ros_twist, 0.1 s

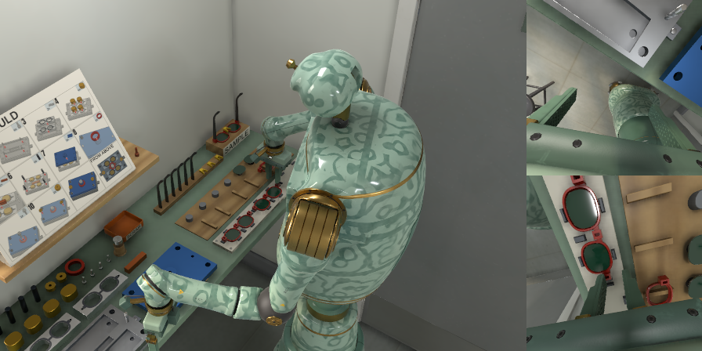R 274 -449 873, 0 -1 -100, 94 -33 0, 25. L 387 263 910, 0 0 -100, 0 -100 0, 110. Base. Camera -93 1138 2321, 18 -73 -66, -97 -26 1

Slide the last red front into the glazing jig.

right_twist: {linear: {x: 0.068, y: -0.207, z: 0.007}, angular: {x: 0.00, y: 0.00, z: 0.00}}
right_gripper: {position: 0.025}
left_twist: {linear: {x: 0.000, y: 0.000, z: 0.000}, angular: {x: 0.00, y: 0.00, z: 0.00}}
left_gripper: {position: 0.110}
cmd_vel: {linear: {x: 0.000, y: 0.000}, angular: {z: 0.00}}
